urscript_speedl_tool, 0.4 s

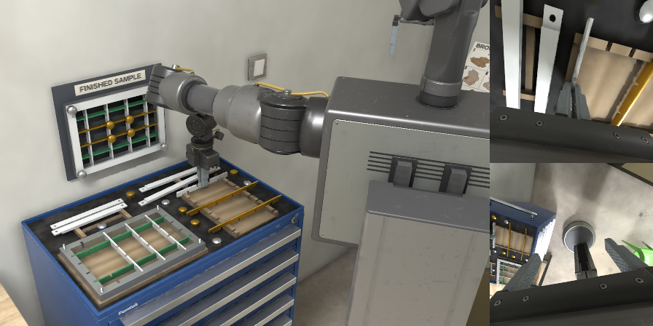R 436 353 1214, 0 100 0, 96 0 -26, 110. L -111 827 1351, 0 100 0, 66 0 -75, 4. Base. Camera 850, 1 49 87, 100 -3 0

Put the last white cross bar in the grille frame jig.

speedl(in_tool([0.000, 0.000, 0.000, 0.00, 0.00, 0.00]), a=5) # right
rq_move(0) # right
speedl(in_tool([-0.015, 0.004, -0.074, 0.00, 0.00, -0.08]), a=5) # left
rq_move(254) # left
set_base([0.000, 0.000, 0.000])
